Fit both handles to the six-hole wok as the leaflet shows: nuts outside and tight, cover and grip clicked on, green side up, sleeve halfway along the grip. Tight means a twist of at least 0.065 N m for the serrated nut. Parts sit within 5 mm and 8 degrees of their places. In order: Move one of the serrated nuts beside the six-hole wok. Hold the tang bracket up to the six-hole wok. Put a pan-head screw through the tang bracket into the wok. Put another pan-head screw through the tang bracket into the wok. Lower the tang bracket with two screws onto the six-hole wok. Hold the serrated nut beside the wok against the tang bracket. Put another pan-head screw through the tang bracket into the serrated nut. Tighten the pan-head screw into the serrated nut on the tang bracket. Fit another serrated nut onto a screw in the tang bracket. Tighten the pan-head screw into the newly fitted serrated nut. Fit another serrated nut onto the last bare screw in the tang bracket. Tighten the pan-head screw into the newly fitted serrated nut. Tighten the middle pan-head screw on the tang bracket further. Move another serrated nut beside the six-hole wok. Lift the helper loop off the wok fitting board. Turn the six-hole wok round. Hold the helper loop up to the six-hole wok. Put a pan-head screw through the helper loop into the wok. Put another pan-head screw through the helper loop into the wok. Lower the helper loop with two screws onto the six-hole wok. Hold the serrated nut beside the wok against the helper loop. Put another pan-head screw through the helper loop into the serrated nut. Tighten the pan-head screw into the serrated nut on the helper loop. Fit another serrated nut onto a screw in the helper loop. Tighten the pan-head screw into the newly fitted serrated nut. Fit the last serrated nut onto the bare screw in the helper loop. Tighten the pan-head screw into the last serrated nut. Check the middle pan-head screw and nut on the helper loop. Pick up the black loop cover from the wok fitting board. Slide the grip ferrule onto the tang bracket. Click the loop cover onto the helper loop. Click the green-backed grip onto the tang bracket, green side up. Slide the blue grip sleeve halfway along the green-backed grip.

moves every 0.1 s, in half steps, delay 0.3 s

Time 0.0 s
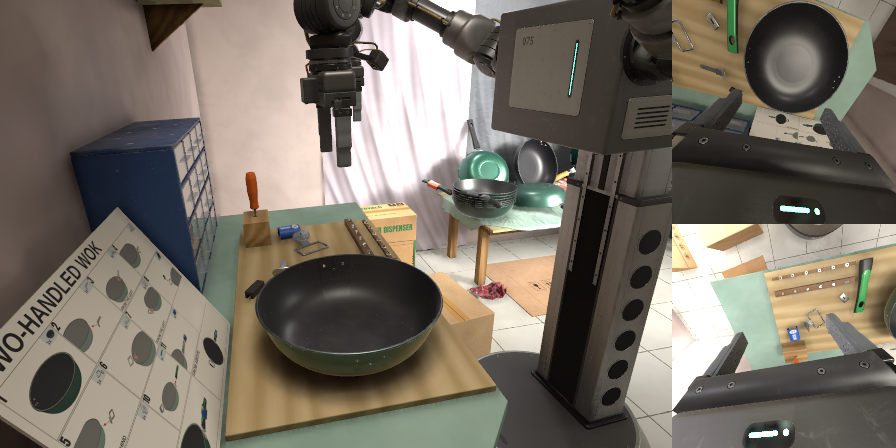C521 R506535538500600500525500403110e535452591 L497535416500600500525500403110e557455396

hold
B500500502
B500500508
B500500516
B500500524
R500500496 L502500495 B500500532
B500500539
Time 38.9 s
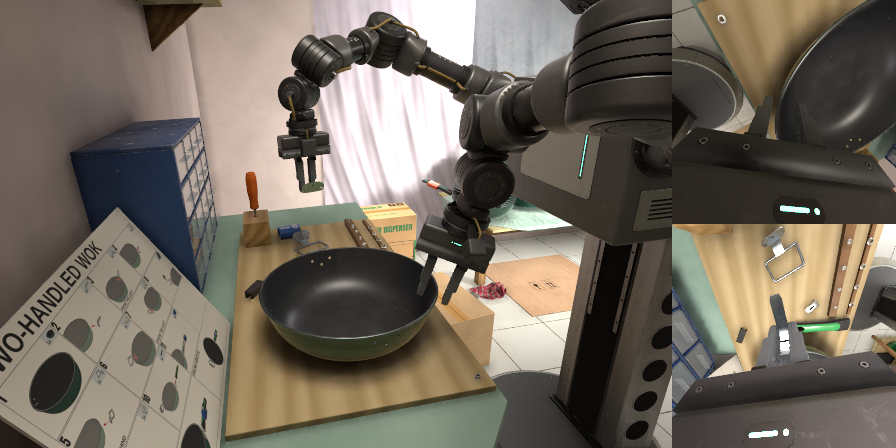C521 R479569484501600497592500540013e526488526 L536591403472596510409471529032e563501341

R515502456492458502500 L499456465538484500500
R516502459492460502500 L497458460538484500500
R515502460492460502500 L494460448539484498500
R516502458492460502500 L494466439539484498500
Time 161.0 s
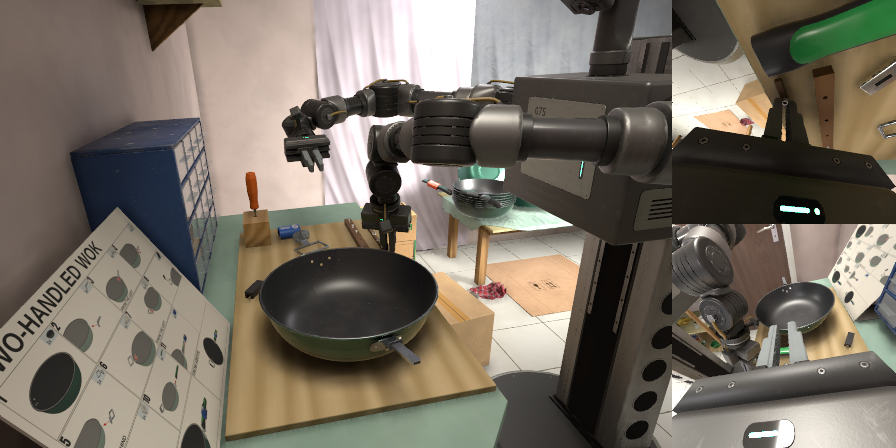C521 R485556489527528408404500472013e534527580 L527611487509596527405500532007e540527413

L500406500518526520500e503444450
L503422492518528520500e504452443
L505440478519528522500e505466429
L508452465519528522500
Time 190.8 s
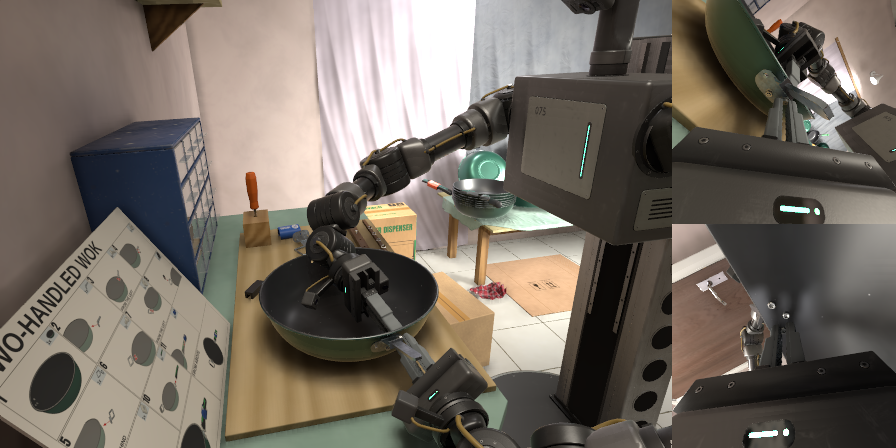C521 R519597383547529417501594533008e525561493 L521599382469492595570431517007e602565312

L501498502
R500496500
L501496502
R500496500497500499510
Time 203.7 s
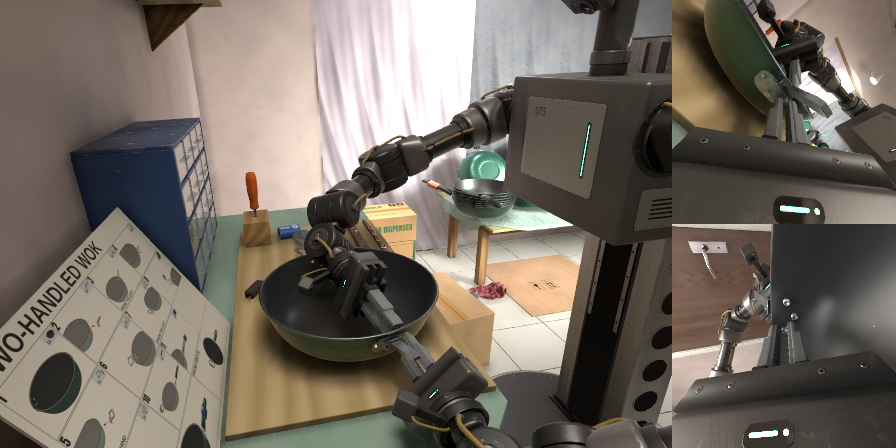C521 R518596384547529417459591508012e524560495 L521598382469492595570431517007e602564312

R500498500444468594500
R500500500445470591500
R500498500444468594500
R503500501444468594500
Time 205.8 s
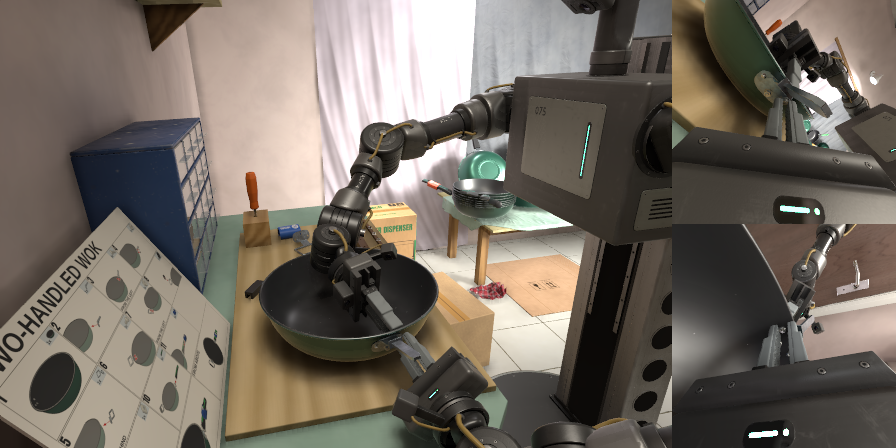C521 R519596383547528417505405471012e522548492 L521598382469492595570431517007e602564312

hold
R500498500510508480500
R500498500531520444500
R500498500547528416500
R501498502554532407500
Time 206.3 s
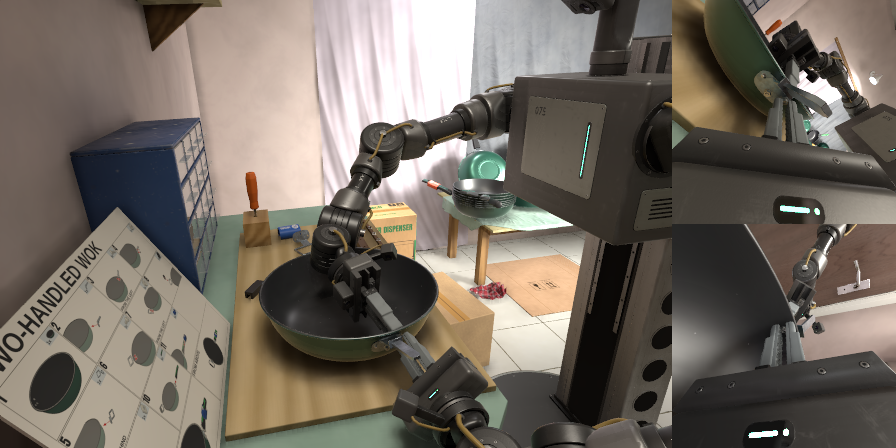C521 R519597383547528417504405470008e522548492 L521598382469492595570431517007e602564312

R502496499554532407500
R502496499553532405500
R502496499555534404500
R502496499555534404500 L501500502
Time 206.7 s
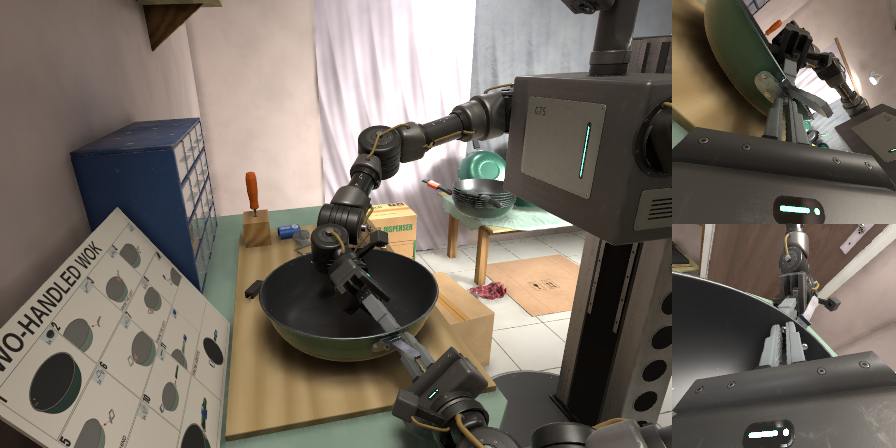C521 R519597383547529417448433447008e522550494 L521598382469492595570431517007e602564312

R500496500553532405500
R499496498553534405500
R499498498554532407500
R499496498555534404500
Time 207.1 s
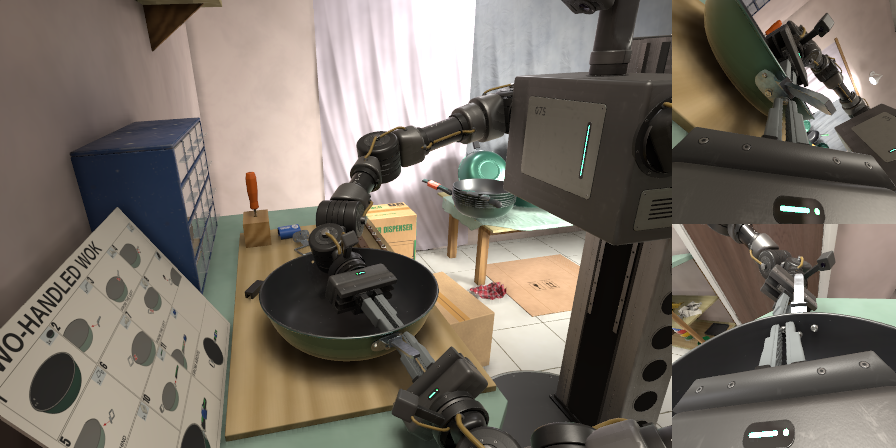C521 R519597383547529417413503451008e522553496 L521598382469492595570431517007e602564312

R499496498555534404500 L501500502
R500498500555534404500
R500498500554532407500
R500498500554532407500
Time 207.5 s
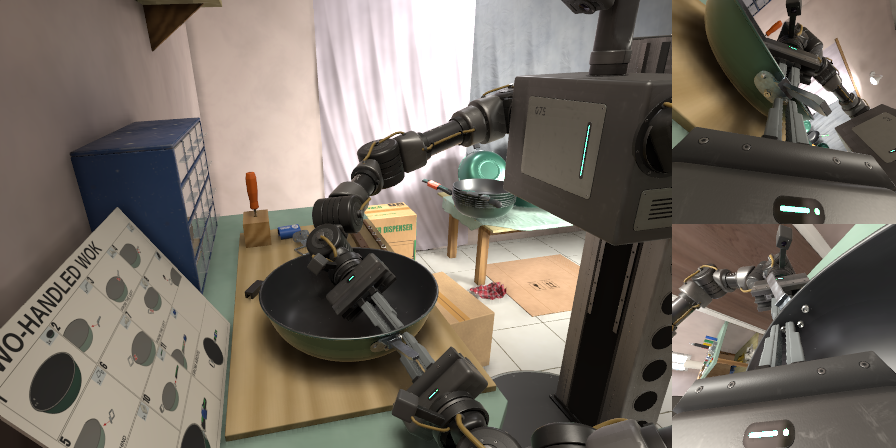C521 R519597383547529417431571486008e523557495 L521598382469492595570431517007e602564312

R500498500543526425500 L501500502
R500498500521514459500
hold
hold
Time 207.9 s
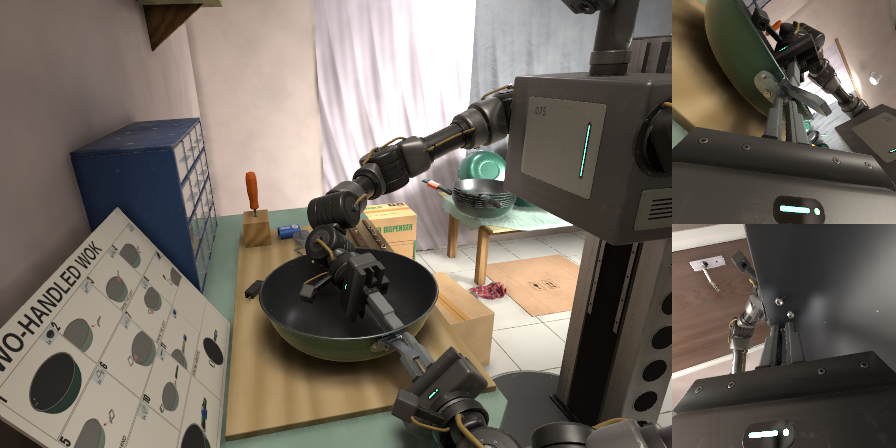C521 R519597383547529417490596528008e525560493 L521598382469492595570431517007e602564312

R500498500498500501510
R500498500500500500504
hold
R500500500
hold
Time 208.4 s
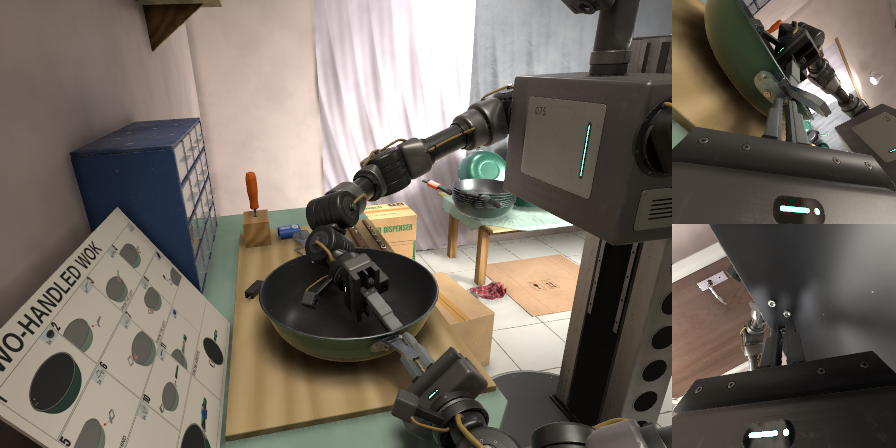C521 R519597383547528417501594533008e525561493 L521598382469492595570431517007e602564312

R498498505
R497498508496498506500
R496498506477488537500
R497500503458476572500
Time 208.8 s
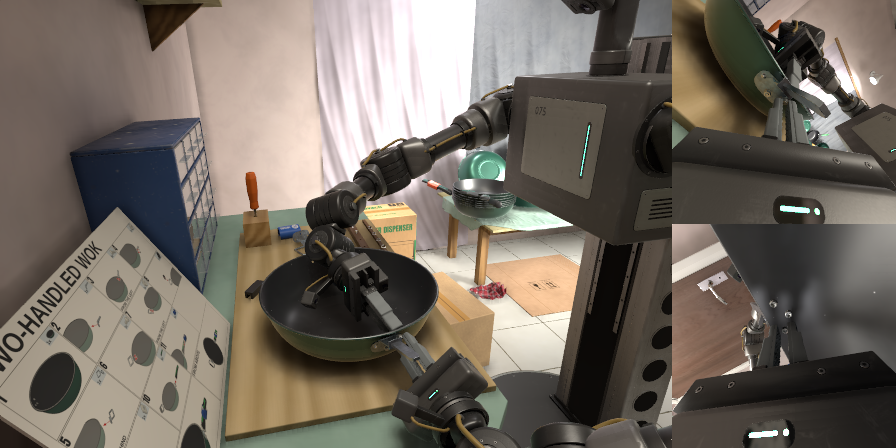C521 R519596383548528417502594533012e525561492 L521598382469492595570431517007e602564312

R498500501447470591500
R503500501444468594500
R501500502444468594500
R501500502444468594500
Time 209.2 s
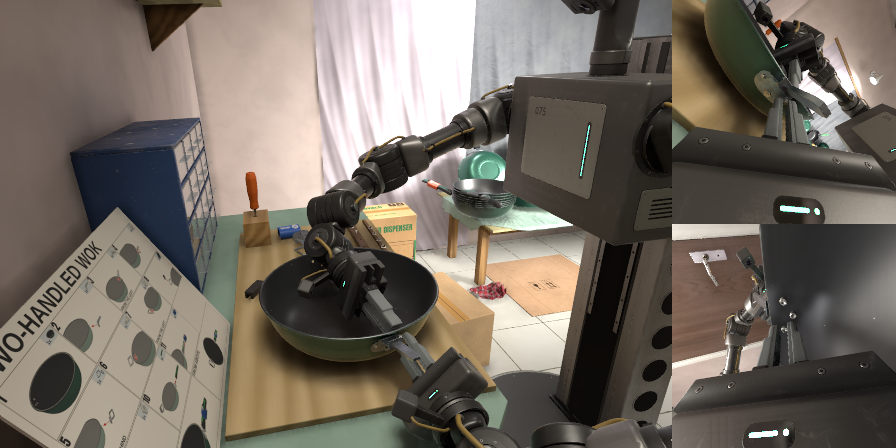C521 R518596384547529417467593514012e524560495 L521598382469492595570431517007e602564312

R500498500444468594500
R500498500445468591500
R500498500444468594500
R500500500444468594500
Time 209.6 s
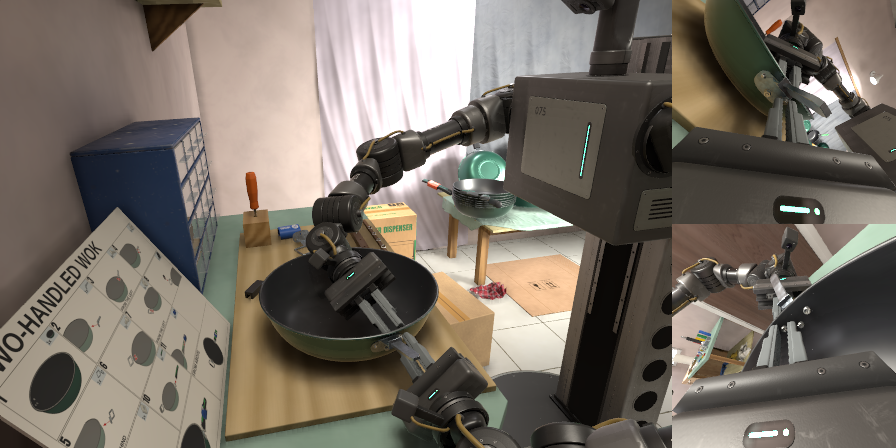C521 R518596384547529416418550471012e522556497 L521598382469492595570431517007e602564312

R501500502444468594500
R501500502445468591500
R501500502446468593500
R500500500446468593500
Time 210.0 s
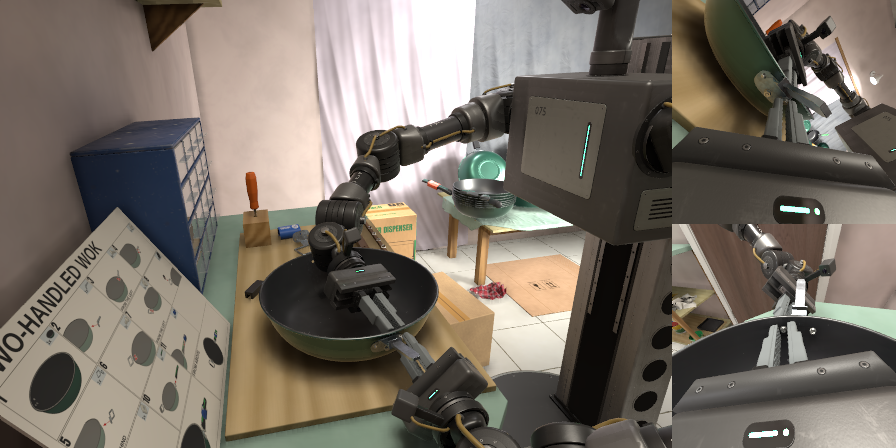C521 R518596384547528416419475446012e521552497 L521598382469492595570431517007e602564312

R500500500444468594500
R502500499447470586500
R501500497466480555500
R504502494488492521500
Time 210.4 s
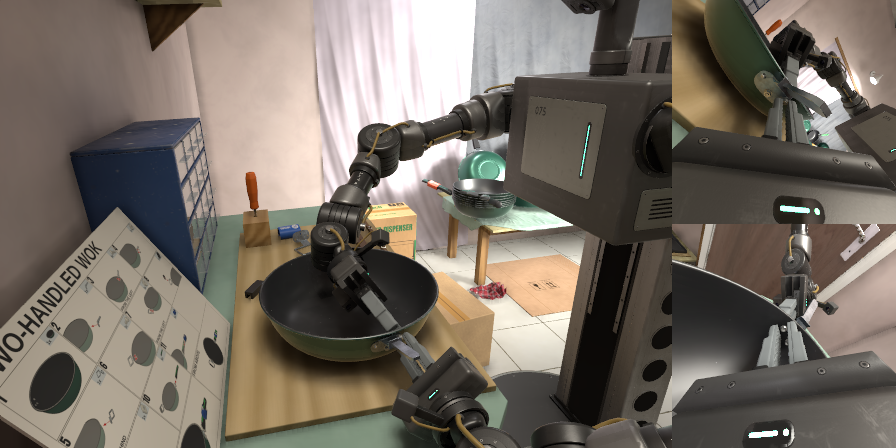C521 R518596384547529417470416454012e521549495 L521598382469492595570431517007e602564312

hold
hold
hold
R500500500500500500488
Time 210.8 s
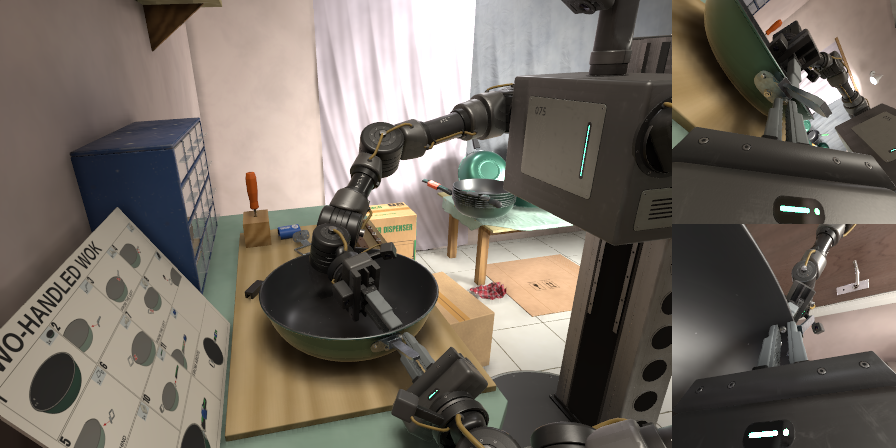C521 R519596383548528417505405471012e522548492 L521598382469492595570431517007e602564312

hold
hold
hold
hold
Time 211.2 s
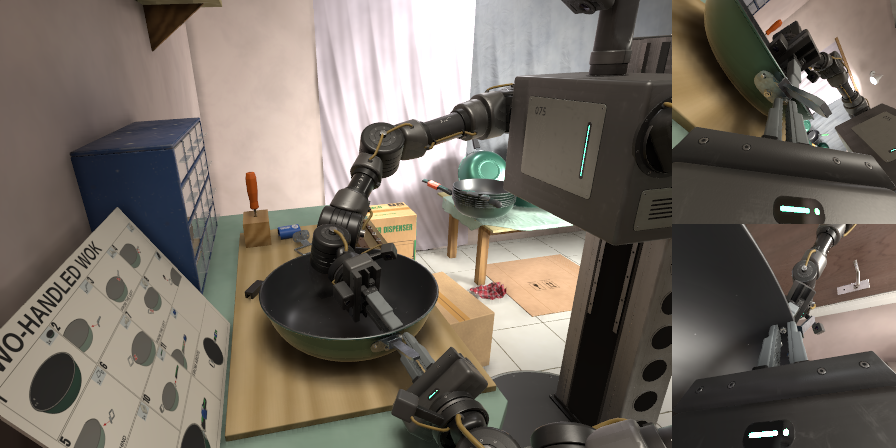C521 R519596383548528417505405470012e522548492 L521598382469492595570431517007e602564312

hold
R500498500510508480500
R500498500532520445500
R500498500548528418500
R500498500554532407500
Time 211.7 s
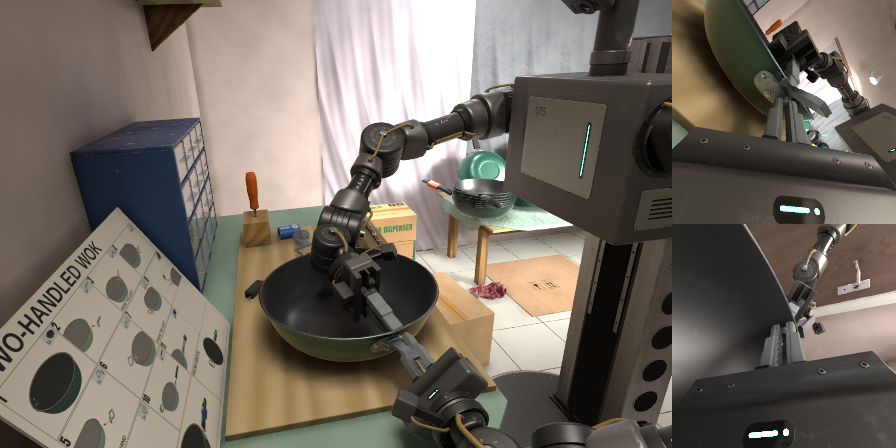C521 R519597383548528417504405470008e522548491 L521598382469492595570431517007e602564312

R500498500555534404500
R500498500555534404500
R500498500553532405500
R500498500555532404500
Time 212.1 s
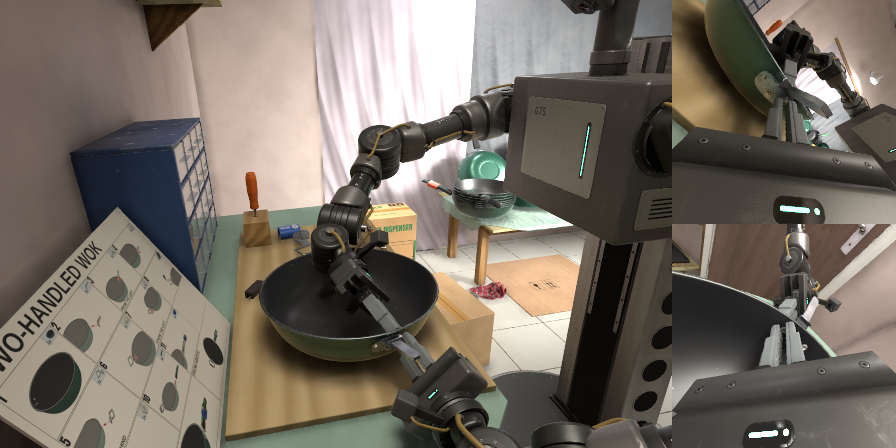C521 R519597383547529417448433447008e522550494 L521598382469492595570431517007e602564312

R500498500555532404500
R500498500556532406500
R500498500554534407500
R500498500554534407500
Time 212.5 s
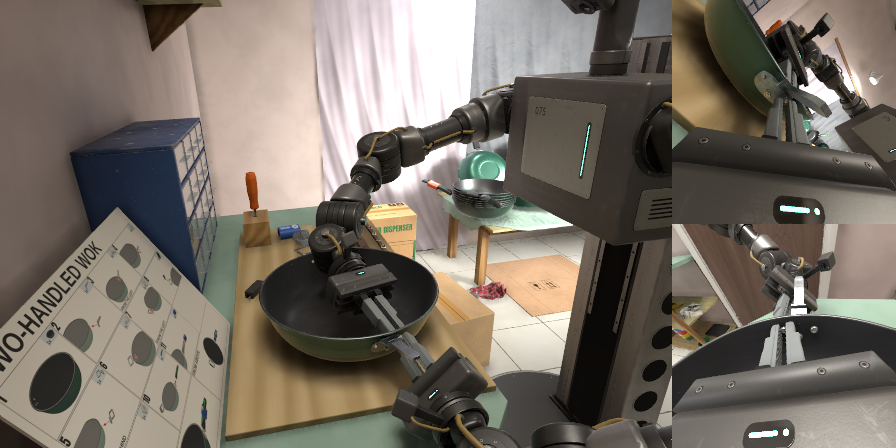C521 R519597383547529417413503451008e522553496 L521598382469492595570431517007e602564312

R500498500555532404500
R499498498555532404500
R499498498554532407500
R500498500554534407500
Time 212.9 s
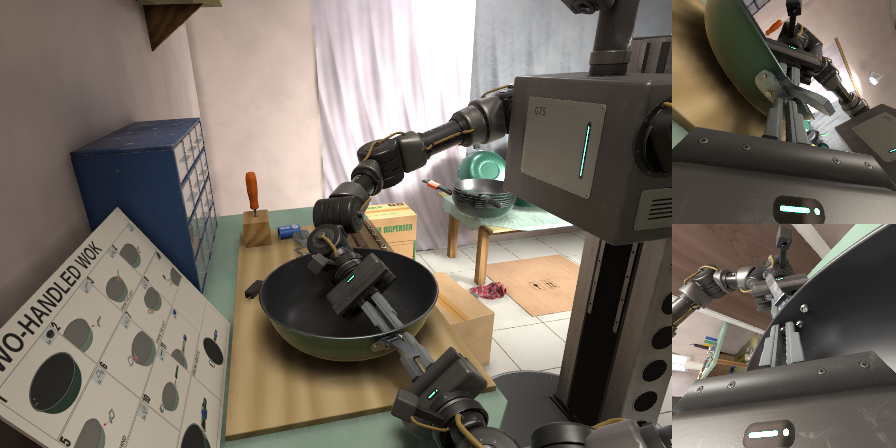C521 R519597383547529416426564480008e523557496 L521598382469492595570431517007e602564312

R500498500544526424500
R500498500522514461500
R500498500506504489500
hold
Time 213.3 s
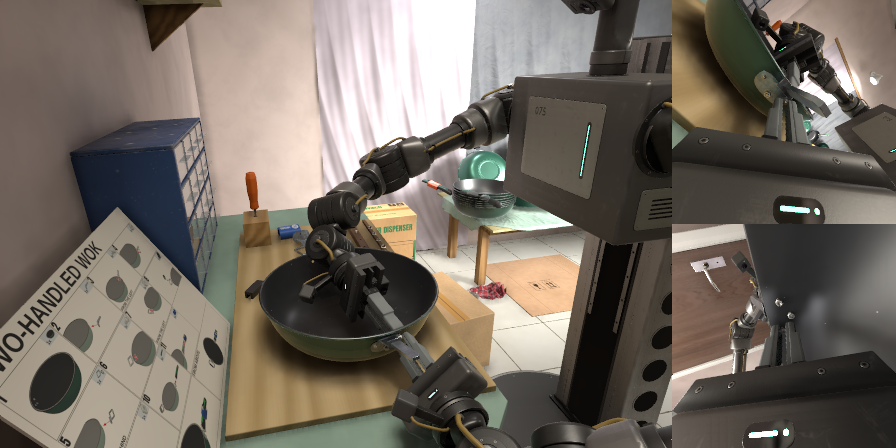C521 R519597383547529417491596528008e525560494 L521598382469492595570431517007e602564312

hold
R500498500498500501510
R500498500498500501504
hold
R500498500
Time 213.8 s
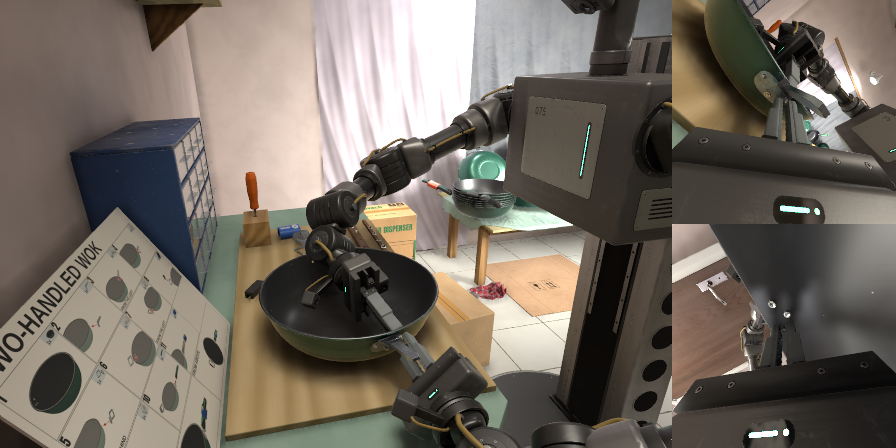C521 R519597383547529417501594533008e525561493 L521598382469492595570431517007e602564312

R499500503
R498498505
R496498506489494518500
R498498505468482555500
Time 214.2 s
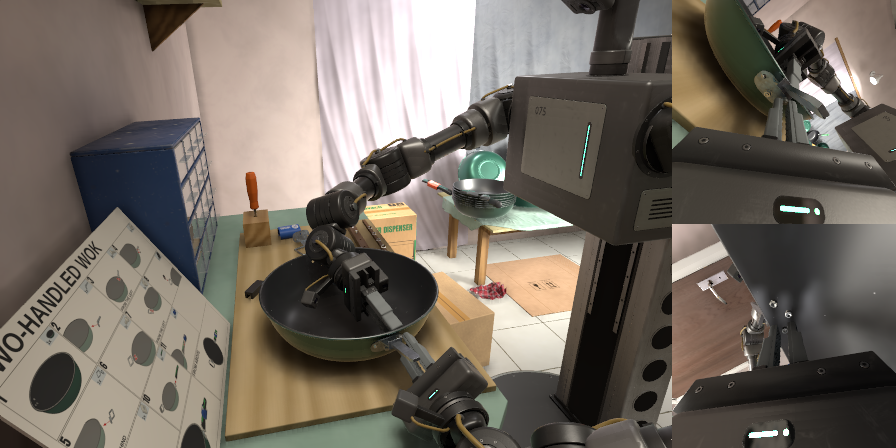C521 R519596383547528417501594533012e525561493 L521598382469492595570431517007e602564312

R499500503452472582500
R501500502446468593500
R500500500446468593500
R500498500444468594500
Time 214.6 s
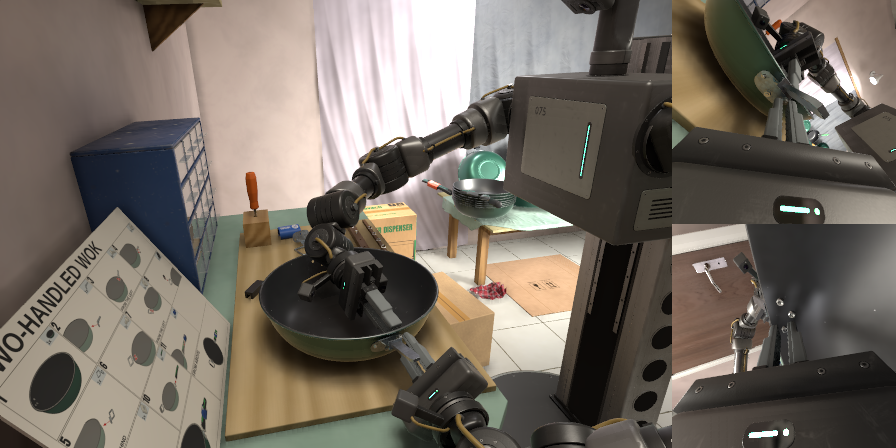C521 R518596384547528416475595518012e524560495 L521598382469492595570431517007e602564312

R501500502444468592500
R501500502444468594500
R500500500444468594500
R500498500444468594500
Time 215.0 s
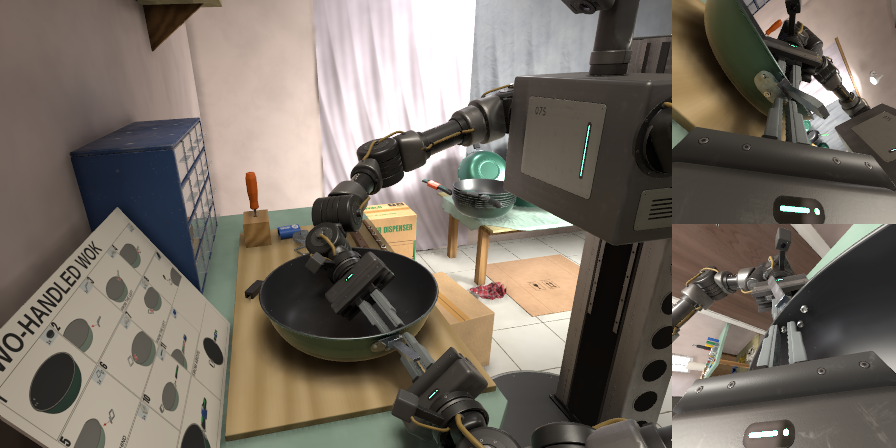C521 R518596384547528417422558476012e523557496 L521598382469492595570431517007e602564312

R502500499446468593500
R500498500444468594500
R501500502444468592500
R501500502444468594500
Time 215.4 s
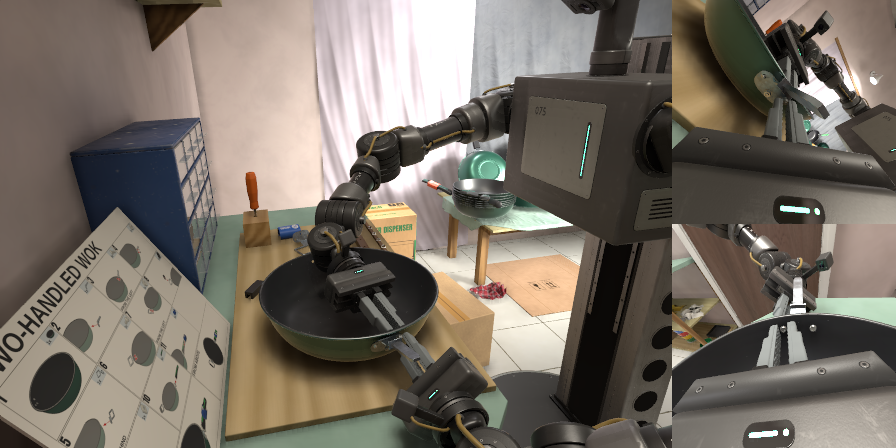C521 R518596384547528416416485448012e522553496 L521598382469492595570431517007e602564312

R500500500444468594500
R500498500446468593500
R502500499457474573500
R503502497477488537500
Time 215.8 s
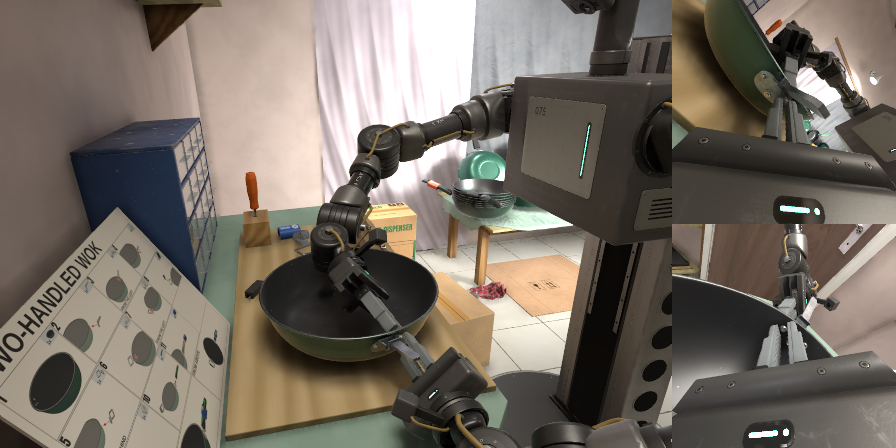C521 R518596384547528416462421452012e521549495 L521598382469492595570431517007e602564312

R504502494
R503502497500500500500
R502500499
R500500500500500500500
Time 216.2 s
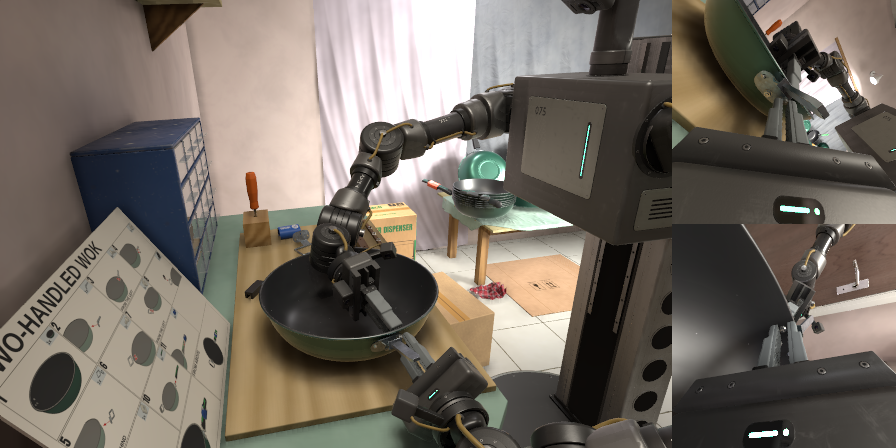C521 R519596383547528416505404471012e522548492 L521598382469492595570431517007e602564312

R500500500500500500488
hold
hold
hold
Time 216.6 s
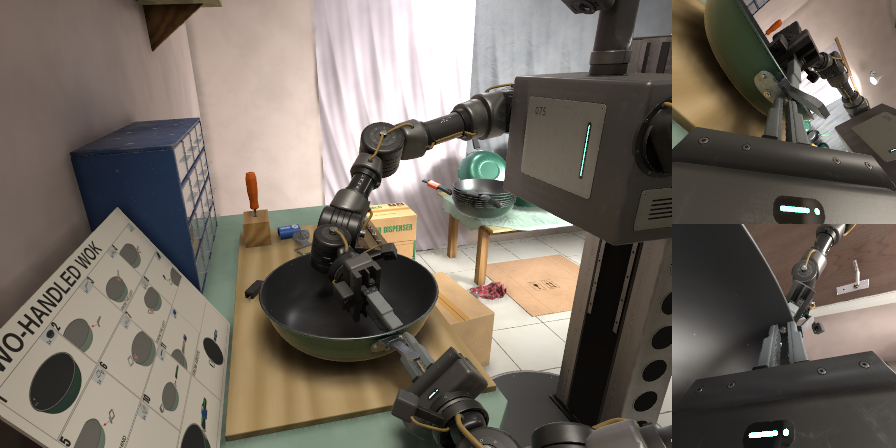C521 R519596383547528416505405471012e522548492 L521598382469492595570431517007e602564312

R500498500504502494500
R500498500521512464500
R500498500541524431500
R500498500551532410500
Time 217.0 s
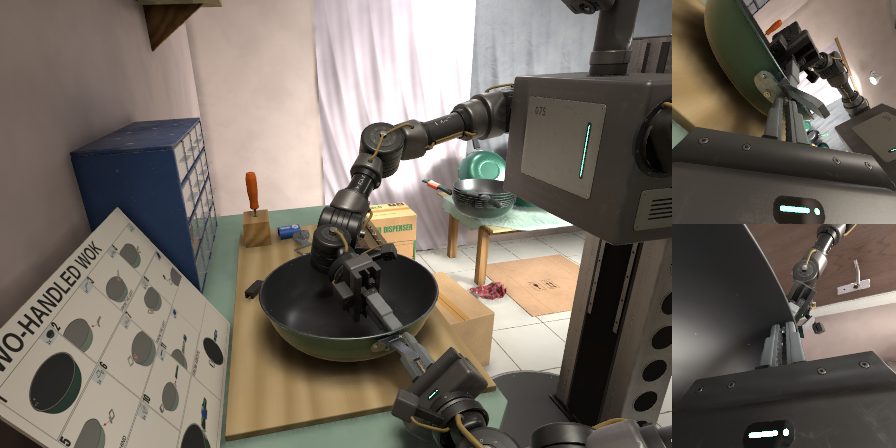C521 R519597383547528417504405470008e522548491 L521598382469492595570431517007e602564312

R500498500555534404500
R502498499555532404500
R502496499555532404500
R502498499555532404500
